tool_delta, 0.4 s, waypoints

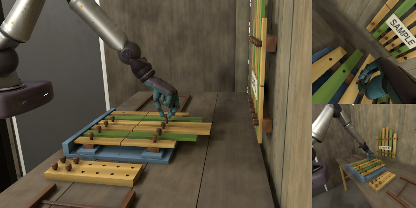R 19 285 937, -3 100 -2, 99 2 -11, 7, tips 15 35 124, 24 57 125, 6 57 125, -10 42 56, -22 41 52. Base. Camera 362, -1 26 97, 100 5 0

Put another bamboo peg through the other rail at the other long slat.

R500500514500500500493t501511496i499494497m499494497r500500500l501499501
